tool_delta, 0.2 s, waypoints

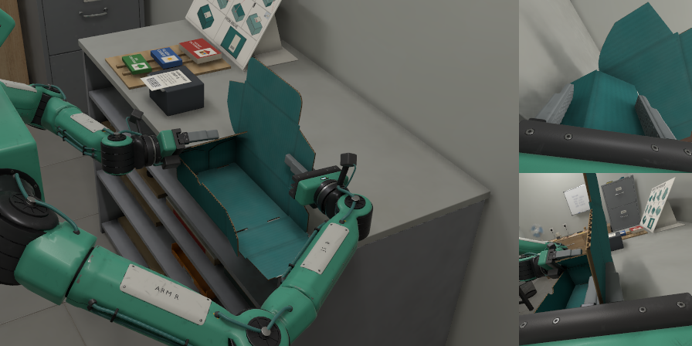R 109 856 1284, -53 -4 85, 84 10 53, 2. L -80 907 1421, 90 8 44, 34 -77 -54, 85. Base. Camera 1777, 3 57 82, 100 -5 0

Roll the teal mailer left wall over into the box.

R484500500501499503498 L494495504500497512499 B500500500
